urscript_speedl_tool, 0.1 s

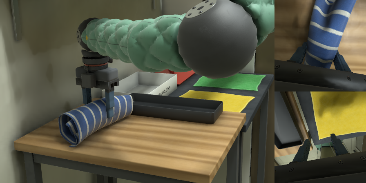R 236 287 1231, 0 100 0, 43 0 90, 55. L -117 351 1044, 0 100 0, 84 0 -55, 63. Camera 1260, -1 28 96, 100 4 0

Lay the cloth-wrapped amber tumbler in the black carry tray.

speedl(in_tool([0.000, 0.000, 0.000, 0.00, 0.00, 0.00]), a=5) # right
rq_move(128) # right
speedl(in_tool([0.003, 0.003, -0.143, 0.00, 0.00, 0.00]), a=5) # left
rq_move(131) # left
